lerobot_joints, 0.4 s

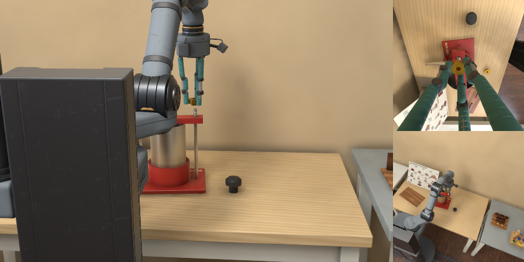R joints 45 -37 29 81 -23 82 -163, 572 -162 279, 1 0 -100, -74 -68 0, 32. Torso joints 813. Base. Camera -1083 -338 723, 95 10 -31, 10 -100 -1
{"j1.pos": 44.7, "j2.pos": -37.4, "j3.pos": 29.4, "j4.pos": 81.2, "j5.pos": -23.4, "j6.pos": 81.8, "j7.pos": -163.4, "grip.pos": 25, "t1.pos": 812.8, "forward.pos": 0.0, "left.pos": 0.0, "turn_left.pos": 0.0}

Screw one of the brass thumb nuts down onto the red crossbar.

{"j1.pos": 45.4, "j2.pos": -37.7, "j3.pos": 30.1, "j4.pos": 81.8, "j5.pos": -22.8, "j6.pos": 80.3, "j7.pos": -166.5, "grip.pos": 19, "t1.pos": 812.8, "forward.pos": 0.0, "left.pos": -0.2, "turn_left.pos": 0.0}
